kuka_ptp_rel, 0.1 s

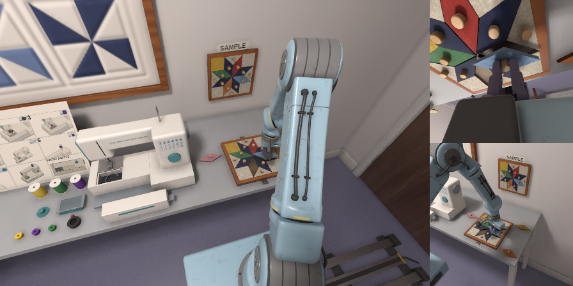R joints 23 41 -2 114 -4 29 -20, 486 -190 54, 0 1 -100, -26 -96 -1, 13. Torso joints 491. Camera 16 163 717, 65 -18 -74, -27 -96 0

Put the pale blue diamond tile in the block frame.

PTP_REL {A1 0.05, A2 0.45, A3 0.03, A4 -0.22, A5 0.08, A6 -0.24, A7 0.02}
GRIP(9.9)
